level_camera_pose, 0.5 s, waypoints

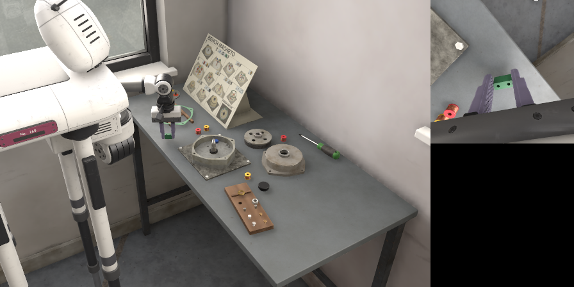R -190 1031 1534, 0 100 0, -100 0 -4, 28. Base. Camera 1065, 0 57 82, 100 0 0
R452758633500600500400500496028 B500500500

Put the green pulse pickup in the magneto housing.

R464737630500600500402500519000
